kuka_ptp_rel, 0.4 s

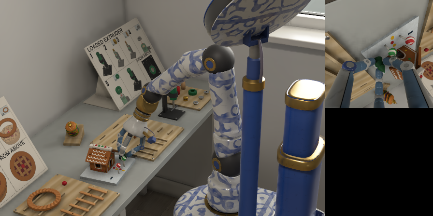R joints 28 2 17 129 35 37 -76, 456 13 32, 34 29 -89, 69 57 45, 21, tips 0 -18 146, 16 10 146, -16 10 146. Torso joints 307. Base. Camera -475 1357 1085, 44 -76 -48, -88 -48 -4

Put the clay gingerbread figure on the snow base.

GRIP(34.1)
SET_thumb({thumb_x 0.0, thumb_y -5.0, thumb_z 0.0})
SET_index({index_x 2.5, index_y 1.3, index_z 0.0})
SET_middle({middle_x -2.9, middle_y 1.3, middle_z 0.0})
